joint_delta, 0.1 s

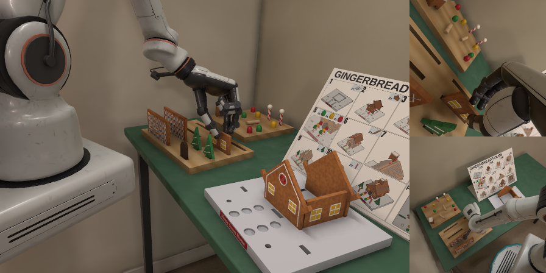R joints -12 19 131 -100 43 90, 558 -48 863, -8 -40 -91, 95 -31 6, 19, tips 21 46 177, 33 86 178, 9 86 178, -14 57 94, -30 56 84. Torso joints 523. Base. Camera -154 -515 1181, 74 55 -37, 61 -80 3

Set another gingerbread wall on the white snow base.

R501515500478500527501t500500500i500501500m500500500r500500500l500500500
